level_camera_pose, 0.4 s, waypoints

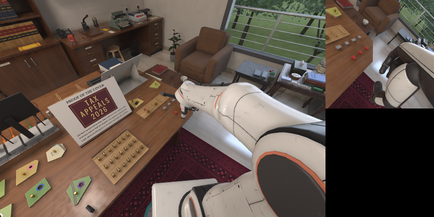R 136 590 513, -1 100 0, 44 0 90, 13, tips 25 43 154, 25 91 157, 9 62 105, -14 57 94, -30 56 84. Base. Camera 808, 0 73 68, 100 0 0
R534648378499600500544500590013t500500500i500500500m500500500r500500500l500500500 B500500500

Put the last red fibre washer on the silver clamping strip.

R534648378499600500544500590012t499501500r500500499l499500500 B519494509
